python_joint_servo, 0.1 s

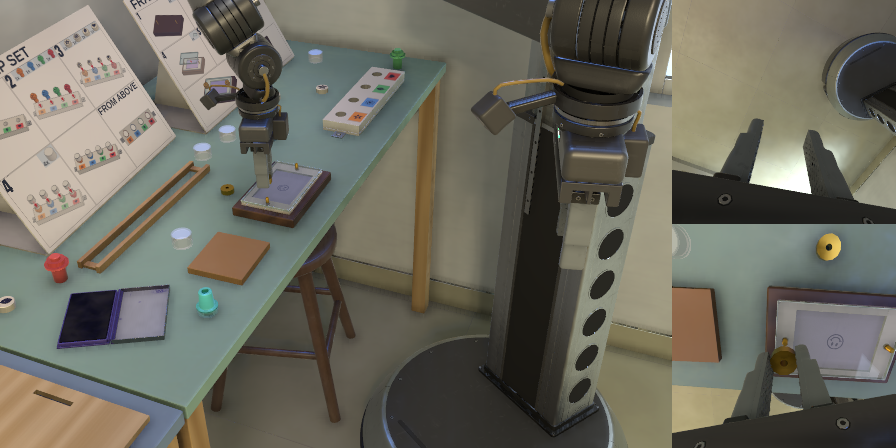R joints 81 32 -127 119 -55 -25 -152, 367 -242 81, 0 1 -100, -61 -79 -1, 23. L joints -36 122 32 130 -66 13 109, 382 418 351, 0 0 -100, -68 -74 0, 40. Torso joints 834. Base. Camera 866 804 781, -43 -70 -57, -84 54 -3
right.servo_j([1.422, 0.564, -2.212, 2.074, -0.961, -0.442, -2.648])
right.gripper.move(0.023)
left.servo_j([-0.634, 2.132, 0.552, 2.274, -1.160, 0.235, 1.899])
left.gripper.move(0.040)
torso.move(0.834)
base.move(0.000, 0.000, 0.000)

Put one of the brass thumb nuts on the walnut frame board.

right.servo_j([1.420, 0.564, -2.213, 2.074, -0.962, -0.443, -2.648])
right.gripper.move(0.000)
left.servo_j([-0.634, 2.132, 0.552, 2.273, -1.160, 0.235, 1.898])
